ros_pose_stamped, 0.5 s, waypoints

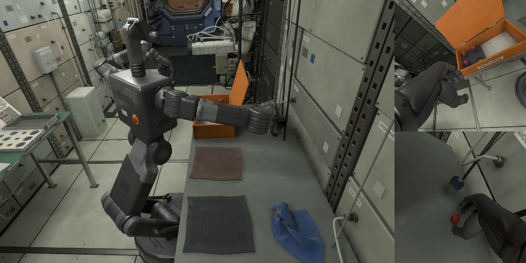R 578 -371 35, 0 -5 -100, 100 2 0, 44, tips 15 17 124, 24 76 125, 6 76 125, -10 40 66, -22 40 59. L 343 289 291, 0 1 -100, -82 58 1, 41, tips 15 -19 124, 24 -75 125, 6 -75 125, -10 -40 66, -22 -39 59. Base. Camera -482 -910 797, 55 63 -55, 72 -69 -7
right_pose: {position: {x: 0.5782, y: -0.3714, z: 0.0348}, orientation: {x: 0.700, y: 0.714, z: -0.016, w: 0.016}}
right_gripper: {position: 0.0439}
right_thumb: {thumb_x: 0.0149, thumb_y: 0.0172, thumb_z: 0.1240}
right_index: {index_x: 0.0239, index_y: 0.0763, index_z: 0.1250}
right_middle: {middle_x: 0.0061, middle_y: 0.0758, middle_z: 0.1250}
right_ring: {ring_x: -0.0100, ring_y: 0.0402, ring_z: 0.0658}
right_little: {little_x: -0.0216, little_y: 0.0395, little_z: 0.0592}
left_pose: {position: {x: 0.3431, y: 0.2887, z: 0.2909}, orientation: {x: -0.461, y: 0.888, z: 0.004, w: 0.000}}
left_gripper: {position: 0.0412}
left_thumb: {thumb_x: 0.0151, thumb_y: -0.0187, thumb_z: 0.1240}
left_index: {index_x: 0.0238, index_y: -0.0750, index_z: 0.1252}
left_middle: {middle_x: 0.0059, middle_y: -0.0749, middle_z: 0.1250}
left_ring: {ring_x: -0.0102, ring_y: -0.0400, ring_z: 0.0659}
left_little: {little_x: -0.0218, little_y: -0.0394, little_z: 0.0595}
base: {forward: 0.0000, left: 0.0000, turn_left: 0.000}

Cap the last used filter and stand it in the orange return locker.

right_pose: {position: {x: 0.5793, y: -0.3729, z: 0.0195}, orientation: {x: 0.700, y: 0.714, z: -0.016, w: 0.016}}
right_gripper: {position: 0.0437}
right_thumb: {thumb_x: 0.0150, thumb_y: 0.0173, thumb_z: 0.1240}
right_index: {index_x: 0.0239, index_y: 0.0764, index_z: 0.1250}
right_ring: {ring_x: -0.0100, ring_y: 0.0402, ring_z: 0.0659}
right_little: {little_x: -0.0214, little_y: 0.0395, little_z: 0.0588}
left_pose: {position: {x: 0.3431, y: 0.2884, z: 0.2909}, orientation: {x: -0.461, y: 0.888, z: 0.005, w: 0.001}}
left_gripper: {position: 0.0415}
left_thumb: {thumb_x: 0.0155, thumb_y: -0.0180, thumb_z: 0.1240}
left_index: {index_x: 0.0237, index_y: -0.0753, index_z: 0.1251}
left_ring: {ring_x: -0.0103, ring_y: -0.0400, ring_z: 0.0659}
left_little: {little_x: -0.0213, little_y: -0.0395, little_z: 0.0596}
base: {forward: 0.0000, left: -0.0001, turn_left: 0.000}
